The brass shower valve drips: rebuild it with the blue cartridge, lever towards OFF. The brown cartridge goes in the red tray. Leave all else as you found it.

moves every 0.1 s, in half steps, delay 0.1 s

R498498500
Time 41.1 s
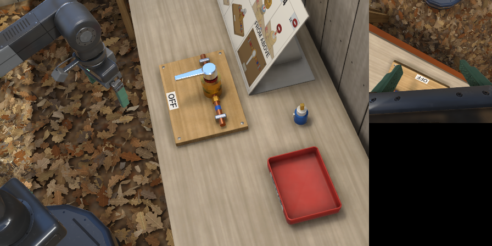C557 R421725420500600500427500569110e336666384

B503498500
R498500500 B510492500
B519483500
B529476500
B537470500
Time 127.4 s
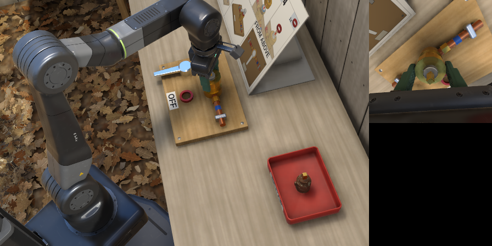C557 R483753443500600500453500412055e406668399

R498498498500612500500
R498498498500614500500
R498498498502614500500
R498498498502614500500
R498498498500612500500
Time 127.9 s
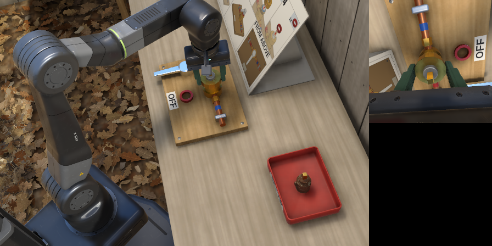C557 R483753443500600500400500501055e406668399

R498498498500612500500
R498498498500614500500
R498498498500614500500
R498498498500612500500
R496498497502612500500
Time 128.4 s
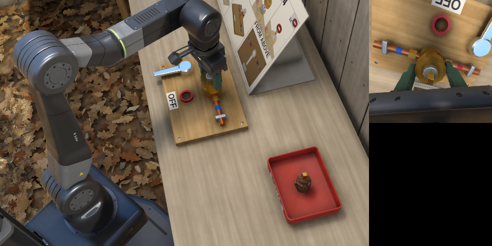C557 R483753443501600500455500589055e406668399

R496498497502612500500
R496498499502612500500
R498498500502614500500
R498498500502614500500
R498498500502612500500
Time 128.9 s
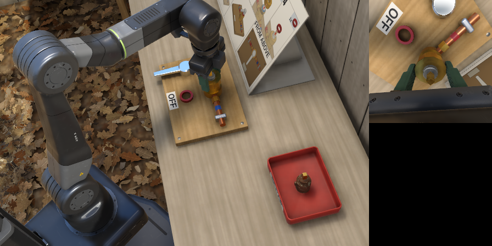C557 R483753443501600500558500581055e406668399

R498498500502612500500
R498498500502612500500
R498498500502612500500
R498498500502596500500
R498498500500552498500
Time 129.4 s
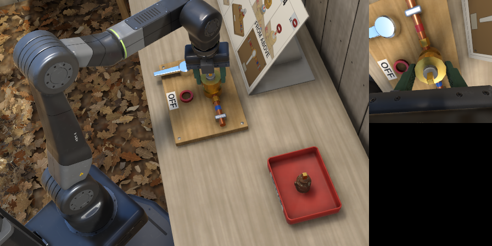C557 R483753443500600500599500487055e406668399

hold
hold
R498498500500500500510
R498498500500500500509
hold
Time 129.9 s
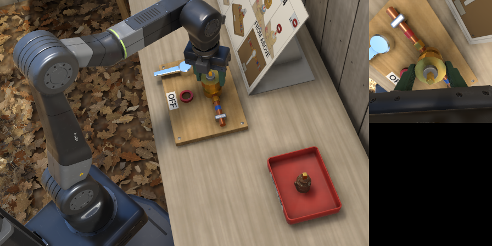C557 R483753443500600500593500464055e406668399

hold
R498500498500496500500
R498500498500460498500
R500498500500416498500
R500498500500392500500
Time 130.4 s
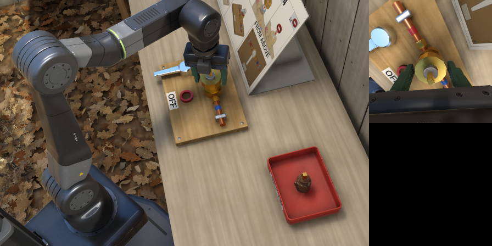C557 R483753443501600500599499486064e406668399

R498500500500388500500
R498500500500388500500
R498498500500388500500
R498498498500388500500
R498498498500386500500
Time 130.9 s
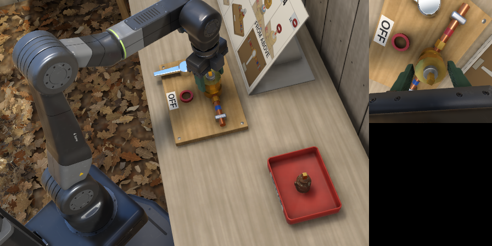C557 R483753443500600501559499581064e406668399

R498500500500386500500
R500500500500388500500
R500498500500388498500
R498498498500388498500
R498498498498388500500
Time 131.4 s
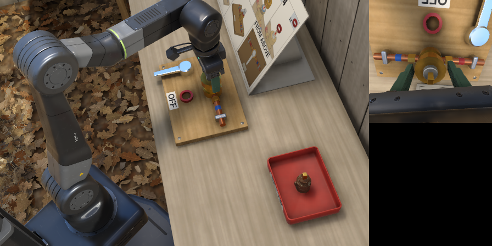C557 R483753443500600501456499590064e406668399

R498500500498388500500
R498500500500386500500
R498498500500386500500
R500498500500388500500
R498500500500388498500
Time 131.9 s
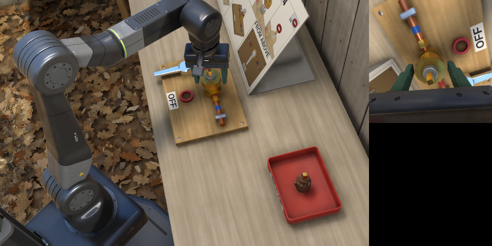C557 R483753443500600500400500502064e406668399

R498500498500388498500
R498498498500388500500
R500498500500388500500
R498498500500386500500
R498498500500386500500
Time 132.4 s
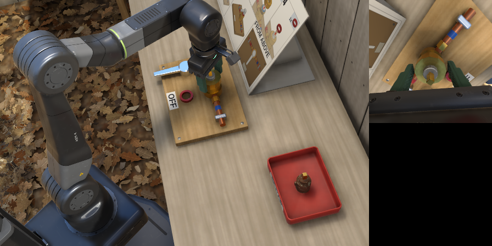C557 R483753443500600500452500412064e406668399

R498500500500390498460
R498500498500428498460
R498498498500472500460
R500498498500494500490
R500498498500504500490
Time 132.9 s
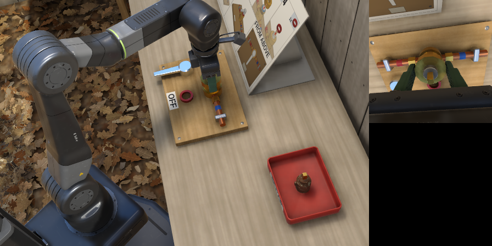C557 R483753443500600500516500401056e406668399

R500498498500540500490
R500498500500586500500
R500498498500610500500
R500498498500614500500
R500498498500614500500
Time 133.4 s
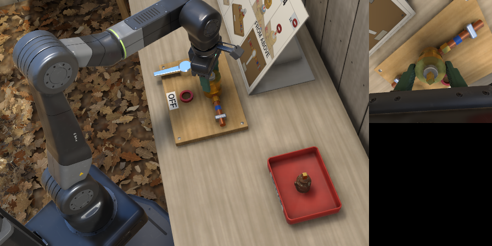C557 R483753443500600500453500412056e406668399

R498498498500614500500
R498498498502614500500
R498498498502616500500
R498498498500616500500
R498498498500614500500
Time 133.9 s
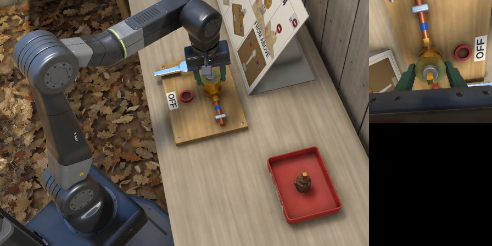C557 R483753443500600500400500501056e406668399

R498498498500614500500
R498498498500614500500
R496498497500614500500
R496498497502612500500
R496498497502612500500
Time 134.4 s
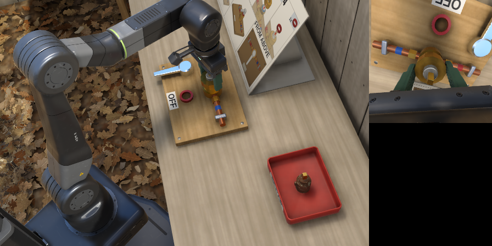C557 R483753443500600500455500589056e406668399

R496498497502612500500
R496498497502612500500
R496498499502614500500
R496498499502614500500
R496498499502612500500
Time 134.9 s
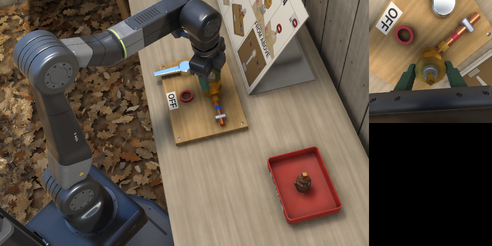C557 R483753443501600500558500581056e406668399

R496498499502612500500
R498498500502612500500
R498498500502614500500
R498498500502610498500
R498498500502574498500
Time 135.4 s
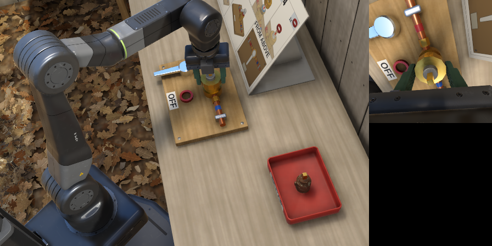C557 R483753443500600500599500486056e406668399

hold
R498498500500504500500
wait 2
R498498500500500500510
R498498500500500500509
hold
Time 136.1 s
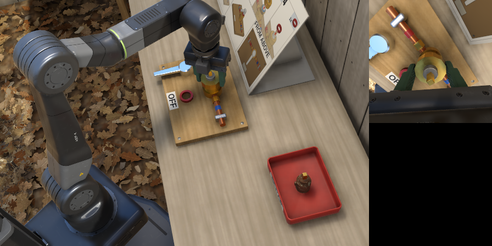C557 R483753443500600500594500465056e406668399

hold
R498498500500498500500
R500498500500462500500
R500500500500416498500
R498500498500392498500
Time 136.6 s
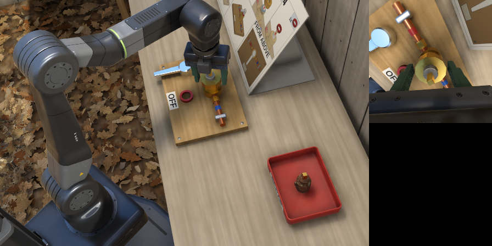C557 R483753443500600500599500486065e406668399

R498498498500388500500
R498498500500388500500
R498500500500386500500
R498500500500386500500
R500498500500388500500
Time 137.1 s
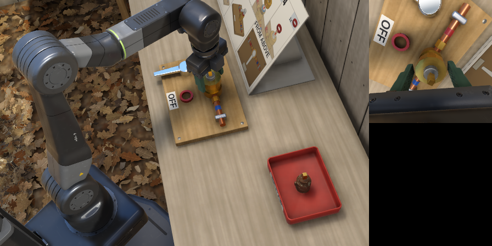C557 R483753443500600501559499581065e406668399

R500498498500388500500
R498500498500388500500
R498500500500388500500
R498498500500386498500
R498498500500386498500
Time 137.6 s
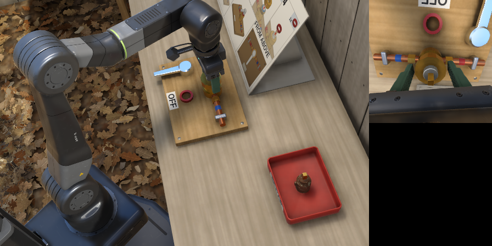C557 R483753443500600501456499590065e406668399

R498498498498388500500
R498500498498388500500
R498500500500388500500
R498498500500388500500
R500498500500388498500
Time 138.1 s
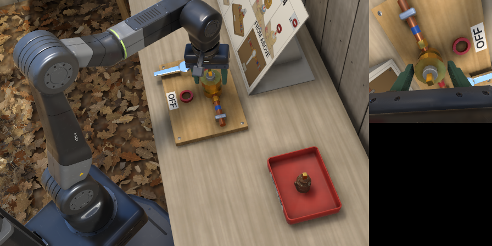C557 R483753443500600500400500502065e406668399

R500498500500388498500
R498498498500386500500
R498500500500386500500
R498500500500388500500
R498498500500388500500
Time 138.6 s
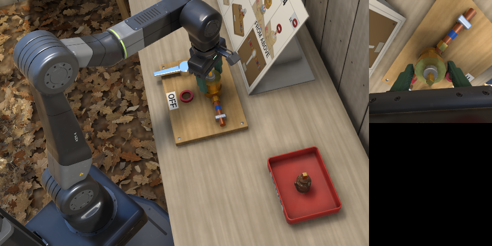C557 R483753443500600500452500412065e406668399

R498498498500390500460
R498500498500426498460
R500498500500472498460
R498498500500496500460
R498498498500502500490
